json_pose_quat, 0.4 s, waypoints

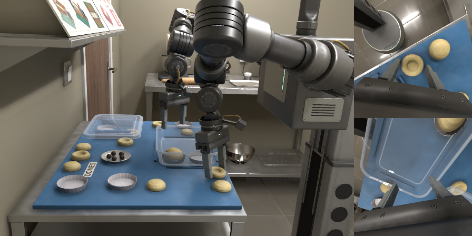R 471 -51 84, 0 0 -100, 75 66 0, 81. L 359 221 31, -13 11 -98, 66 75 0, 65. Base. Camera 531 1061 430, -6 -96 -28, -100 5 4
{"right": {"position": [0.471, -0.051, 0.084], "rotation": [0.000, 0.412, 0.911, -0.001], "gripper": 0.081}, "left": {"position": [0.359, 0.221, 0.031], "rotation": [0.083, -0.354, -0.931, -0.030], "gripper": 0.065}, "base": [0.000, 0.000, 0.000]}

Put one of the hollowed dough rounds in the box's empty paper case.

{"right": {"position": [0.429, -0.187, 0.081], "rotation": [-0.001, 0.412, 0.911, -0.001], "gripper": 0.085}, "left": {"position": [0.358, 0.221, 0.026], "gripper": 0.045}}
